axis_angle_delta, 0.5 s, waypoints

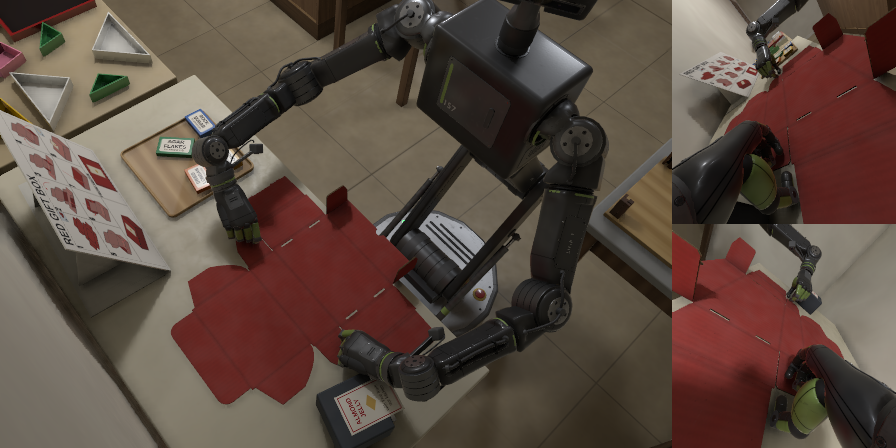R 555 -193 -1, 3 17 -99, 17 97 17, 14, tips 17 26 106, 17 68 108, 6 44 75, -10 40 66, -21 39 59. L 552 190 -1, 3 -17 -99, -18 97 -17, 14, tips 17 -26 106, 17 -68 108, 6 -43 75, -10 -40 66, -21 -39 59. Base. Camera 881 418 1171, -37 -37 -85, -76 65 5

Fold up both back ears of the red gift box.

right position: 0.0 1.0 0.1; rotation: 0.62 0.71 0.34 0.2; gripper: 1.5; thumb: 0.1 0.0 0.1; index: 0.0 0.0 0.0; middle: 0.0 0.0 0.0; ring: 0.0 0.0 0.0; little: 0.0 0.0 0.0
left position: 0.0 -1.0 -0.1; rotation: -0.97 0.22 -0.06 0.1; gripper: 1.4; thumb: 0.0 0.0 0.0; index: 0.0 0.0 0.0; middle: 0.0 0.0 0.0; ring: 0.0 0.0 0.0; little: 0.0 0.0 0.0
base: 0.0 0.0 0.0
